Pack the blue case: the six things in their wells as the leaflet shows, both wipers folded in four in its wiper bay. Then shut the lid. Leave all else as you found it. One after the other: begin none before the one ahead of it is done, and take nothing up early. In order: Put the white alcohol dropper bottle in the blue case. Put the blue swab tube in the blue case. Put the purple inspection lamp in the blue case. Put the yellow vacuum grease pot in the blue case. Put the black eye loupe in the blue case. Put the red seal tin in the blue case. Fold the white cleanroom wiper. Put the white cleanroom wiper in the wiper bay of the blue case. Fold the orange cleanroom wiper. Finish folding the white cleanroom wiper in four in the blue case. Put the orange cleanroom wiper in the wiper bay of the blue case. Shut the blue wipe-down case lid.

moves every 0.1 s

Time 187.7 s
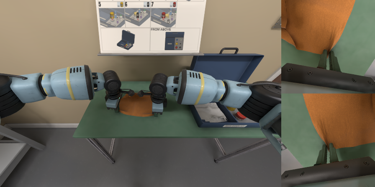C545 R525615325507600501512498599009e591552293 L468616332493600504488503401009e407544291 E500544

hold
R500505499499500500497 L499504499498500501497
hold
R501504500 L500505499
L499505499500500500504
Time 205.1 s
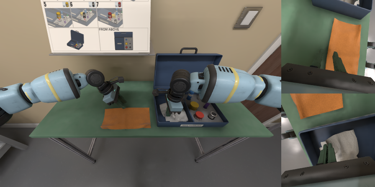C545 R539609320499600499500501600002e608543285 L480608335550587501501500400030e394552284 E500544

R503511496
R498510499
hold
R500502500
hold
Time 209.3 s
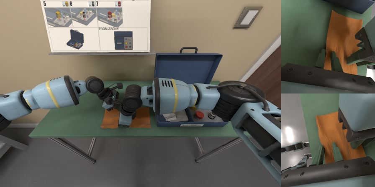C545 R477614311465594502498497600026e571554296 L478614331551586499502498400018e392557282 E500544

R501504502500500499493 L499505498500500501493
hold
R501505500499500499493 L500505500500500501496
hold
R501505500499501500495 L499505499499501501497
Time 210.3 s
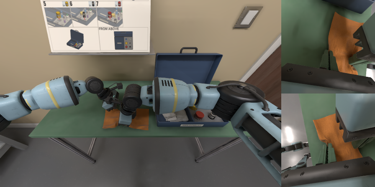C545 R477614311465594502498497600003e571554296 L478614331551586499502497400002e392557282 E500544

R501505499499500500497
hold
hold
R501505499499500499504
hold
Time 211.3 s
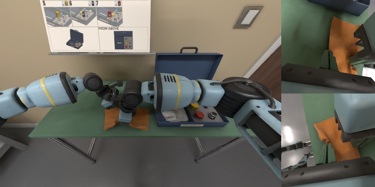C545 R477607310466594504499495600003e572551296 L479608330550587502501502400002e391554282 E500544

R502478499 L501479500504500500500
R501485499500500500500 L500485501502500500500
R500493499 L500492502501500500500
hold
hold
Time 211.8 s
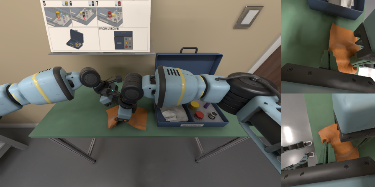C545 R478602310466594504499495600003e572548297 L479602330550587504501504400002e390551281 E500544

hold
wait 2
R502486501502501500500e502487500 L501486502503500500500e499490500
R504471502504501500500 L503471503505500500500e500483501
R505462503506500500500 L505461504506500500500e499480500
R505459504506500500500 L507458505507500500500e500480500
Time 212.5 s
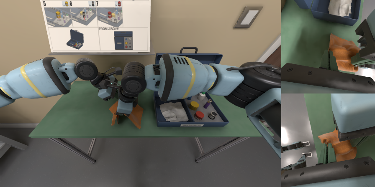C545 R479589312466593512500488599003e574540296 L481589332550586510501512401002e390545281 E500544

R506457505506501500500 L507456506507501500500e502480501
R507459505505501500500 L507459506506501500500e504482502
R506468504504500500500 L506466505505500500500e506485503
R504475504503500500500 L505474505504500500500e505487502
R502487502 L503487503
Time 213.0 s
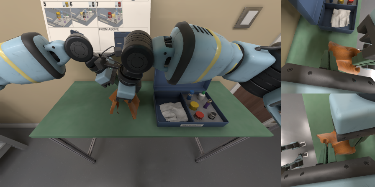C545 R482572314466592519501480598003e577529295 L484572334550585517500520402002e392537283 E500544

hold
hold
hold
hold
hold
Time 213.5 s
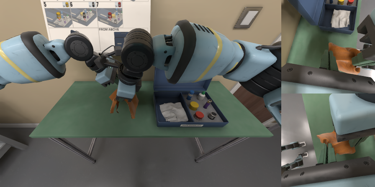C545 R482571314466592519501480598003e577528295 L484572334550585517500520402002e392536283 E500544

hold
hold
hold
hold
hold
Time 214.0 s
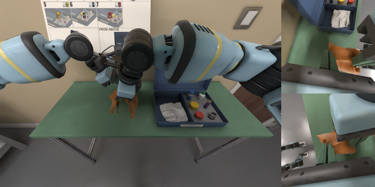C545 R482571314466592519501480598003e577528294 L484572334550585517500520402002e392536283 E500544

hold
hold
hold
hold
hold
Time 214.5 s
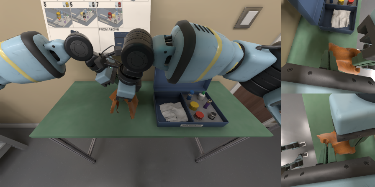C545 R482571314466592519501480598003e577528294 L484572334550585517500520402002e392536283 E500544

hold
hold
hold
R510507503 L510506503501500500500
R521514505 L521513506
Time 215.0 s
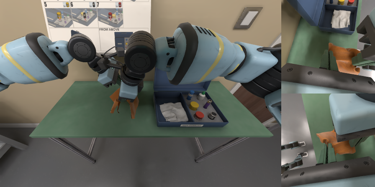C545 R485573315466592520501479598003e579529295 L487574335550585518499521402002e394537284 E500544

R528518507 L528519508
R529520507500500500500 L529519508
R530521507 L529520508
R531521506 L531521507e525507512
R534523506500500500500e531513490 L534523507e529507512
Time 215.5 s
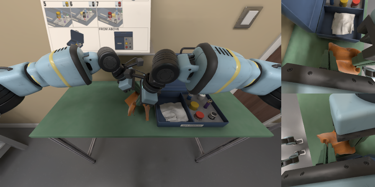C545 R502584319466592520501479598003e594537291 L504584339550585518499521402002e407541291 E500544

R537524506e533512487 L537523507e533509512
R539523504e534513484 L539523505e535510511
R540521502e534513482 L540521503e536510509
R543517501e535510478 L542516502e538507508
R545512500e535507475 L544512501e541506506
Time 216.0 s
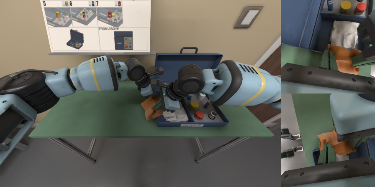C545 R522594321466592520500479598003e612543282 L524595341550585518499521402002e427546296 E500544

R545508499e534505473 L545509500e544505504
R544506500500500500500e531503472 L544506500e543503501
R543506500e528503473 L542506501e542503498
R540507500e524503474 L540507501
R532512499 L532512500
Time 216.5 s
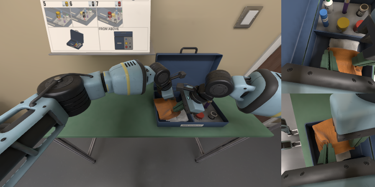C545 R547599320465592520500479598003e629546267 L549600340550585518499521402002e451548296 E500544

R523516499 L522515500
R515518500 L515517501
R510516500 L511516501
R506510500 L506510501
hold
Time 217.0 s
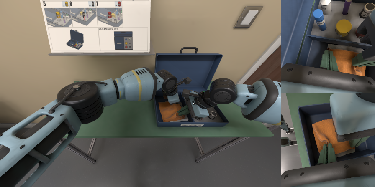C545 R554606320466592520500479598003e633549262 L556607340550585518499521402002e460553294 E500544

R500500500
hold
L499501500500500500514
hold
L500500501
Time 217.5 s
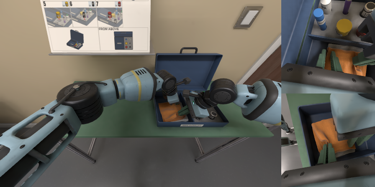C545 R554607320466592519500480598003e633549262 L556607341550585518499521402016e460554294 E500544

hold
L500497499
L500485500
R500500500501500500513 L499472502500499500540
R500500500 L493466500500498500540
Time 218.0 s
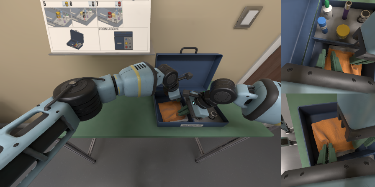C545 R554606320466592520500479598012e633549262 L555599341550585519500521402024e460550294 E500544

R500498500 L484467496499496501540e480477505
R499485501 L469478491497492501529e466477507
R500471503500500500520 L455491485495488502500
R501463506500501499500 L449496482494486502500
R501458509500501498500e497482505 L448497482494485503500
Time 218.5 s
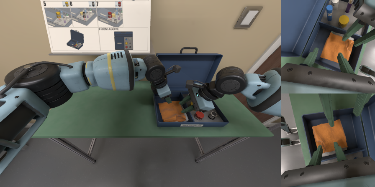C545 R554593322467592521501479598036e633545262 L534590334544587522520515403060e440540297 E500544

R503456518500501497500e491478511 L448497482494485503500
R506456526501501495500 L448497482494485503500
R507457530502501494500 L448497482494484503500
R507457531501501493500 L448499481494484503500
R507456532502502493500 L448496481494484503500e458489487
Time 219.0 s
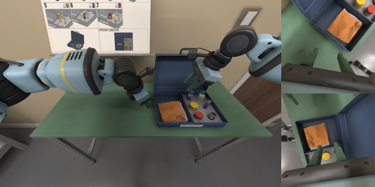C545 R558569337476594523501477597036e625535270 L506589325532591525547507412060e415535293 E500544

R507457532502502494500e476475518 L447497482494484503500e460489483
R508458533502502493500 L448497481494484503500e461493481
R507458535502502493500 L449496481494484503500e462494479
R507462537502502493500 L448496482494484503500e462497477
R508466539502502493500 L449497482494485503500e464498475
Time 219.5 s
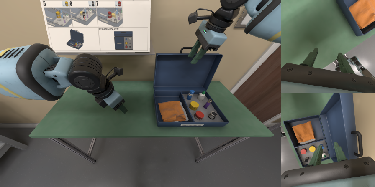C545 R562546356489596526501474597036e610521280 L477585314521595523571502430060e393531282 E500544

R508473539503502493500 L455497483494486502500e468497475
R507482538502502494500 L459498485495487502500e472499476
R506485536502501494500 L459496486495488503500e473500475
R505490531502501495500 L455496484495487503500e473500471
R504495522502501496500 L451497481495485502500
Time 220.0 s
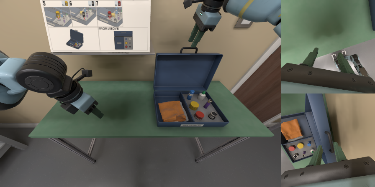C545 R565536374499596528501472596036e584513288 L452583305511598519587499451060e376530267 E500544

R503498511 L450496481494485502500
L450496481494485503500
L450496481495486503500
L453496483495487503500
L462496486496489502500
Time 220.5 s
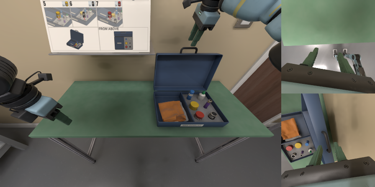C545 R566536375500596529501471596036e579513290 L425581295503599511597499476060e362535245 E500544

L472497490497492502500
L482499494498495501500
L491500497
hold
hold
hold
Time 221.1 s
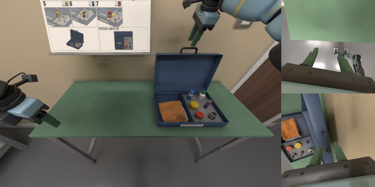C545 R566536375500596529501471596036e579513289 L418581293502600509598500482060e359537238 E500544

hold
R499510503
R499520506
R500523507
R501519506
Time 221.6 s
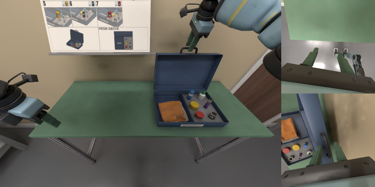C545 R566544378500596529501471596036e580517290 L418581293502600509598500482060e359537238 E500544

R500511503
hold
hold
R500500500500500500464
hold
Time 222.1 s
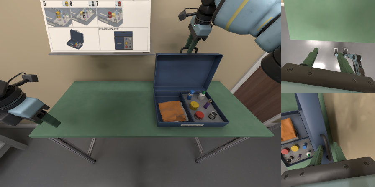C545 R566545378500596529501471596034e581518291 L418581293502600509598500482060e359537238 E500544

hold
hold
R500499501
hold
hold
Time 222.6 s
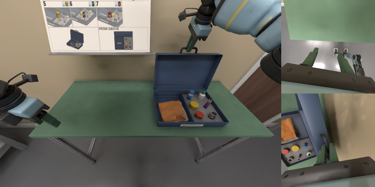C545 R566546378500596529501471596010e581518291 L418581293502600509598500482060e359537238 E500544

hold
R500497490
R500495479502499499500
R500495471
R500497463500499500500e541495481 L500499499
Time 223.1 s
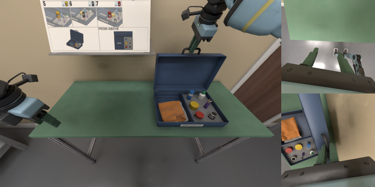C545 R565544371500595532501468595010e594518287 L418581293502600509598500482060e359537238 E500544

R500499458500499500500e541496479
R500502454500499499500e539501478
R500506452500499499500e536505478
R500510452500499499500e533505477
R500514452500499499500
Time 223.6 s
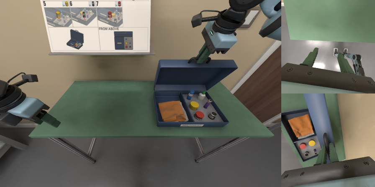C545 R565546344500594535501465594010e616518274 L418581293502600509598500482060e359537238 E500544

R500518454500499499500
R501521456500499499500
R501524458500499500500
R501528460500499500500e519510481
R501532463e516510483
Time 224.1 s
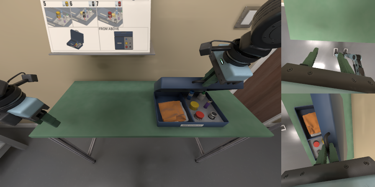C545 R565559321500593538501462593010e629525263 L418581293502600509598500482060e359537238 E500544

R501535465497500499500e513512487
R501538468493500499500e509513492
R501541471489500500500e507514495
R501541476488500500500
R501540480489500500500
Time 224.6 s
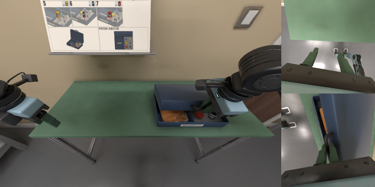C545 R565580305500597524500476597010e634532258 L418581293502600509598500482060e359537238 E500544

R501534486491500500500
R501529490492500500500
R501525493493500500500
R501522494494500499500
R501513496496501499500
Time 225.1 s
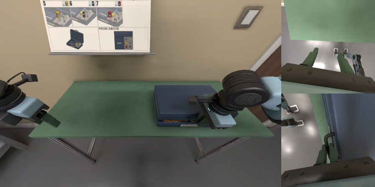C545 R565594300500599512500488599010e634538259 L418581293502600509598500482060e359537238 E500544

hold
R501500500499500500500
R501500500
hold
hold
R500502500
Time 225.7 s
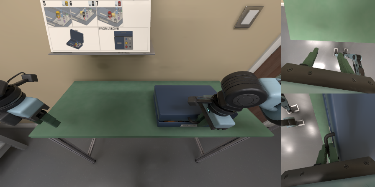C545 R565595300500599512500488599010e634538260 L418581293502600509598500482060e359537238 E500544

R500504500
R500505500
R500506500e498499502
R500506500 Le500497499
R500506501
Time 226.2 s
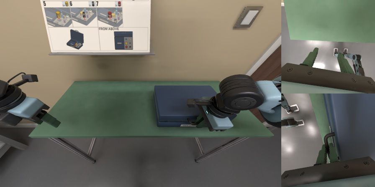C545 R565597300501599512500488599010e634539260 L418581293502600509598500482060e359537238 E500544

R500507501
R500508501
R500509501
R500509501
R500508501
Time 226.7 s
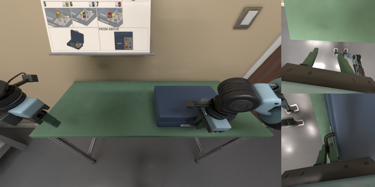C545 R565599300501599512500488599010e634539260 L418581293502600509598500482060e359537238 E500544

R500510501
R500512501
R500514501
hold
hold
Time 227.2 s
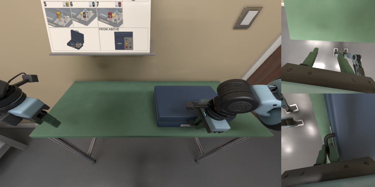C545 R565600300500599512499488599010e634540260 L418581293502600509598500482060e359537238 E500544

hold
R501507501499501500514
R501502501
R500489501499500500500
R500472501500500500536
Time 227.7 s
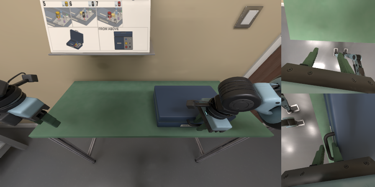C545 R565597299500599511500489599030e634540260 L418581293502600509598500482060e359537238 E500544

R504463500
R511459500
R521458498
R528461496e512487474
R524470495e510491478
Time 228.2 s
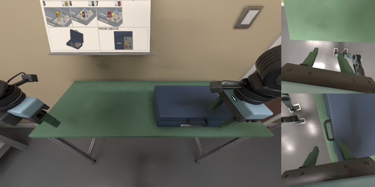C545 R575576297500599511501489599060e638533251 L418581293502600509598500482060e359536238 E500544

R516480496
R508490498
hold
hold
R500500500
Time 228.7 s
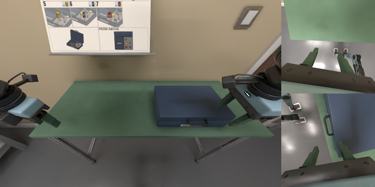C545 R578573296500599511500489599060e640532247 L418581293502600509598500482060e359537238 E500544

hold
hold
hold
hold
hold
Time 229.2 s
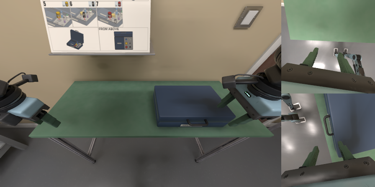C545 R578573296500599511500489599060e640532247 L418581293502600509598500482060e359537238 E500544

hold
hold
hold
hold
hold
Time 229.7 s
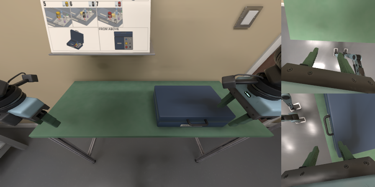C545 R578573296500599511500489599060e640532247 L418581293502600509598500482060e359537238 E500544

hold
hold
hold
hold
hold
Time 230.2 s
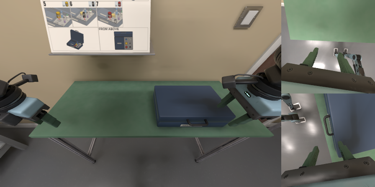C545 R578573296500599511500489599060e640532247 L418581293502600509598500482060e359537238 E500544

done
